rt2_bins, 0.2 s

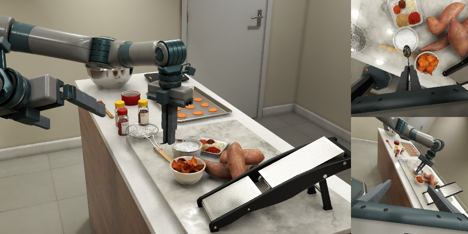R 677 -56 1234, 2 82 -58, 94 18 30, 128. L 753 278 1046, -1 -4 -100, 98 -20 0, 6. Camera 1184 -676 1558, -36 85 -39, 92 40 0

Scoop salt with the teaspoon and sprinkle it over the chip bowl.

0 128 128 128 128 128 128 0 129 133 128 106 133 128 255
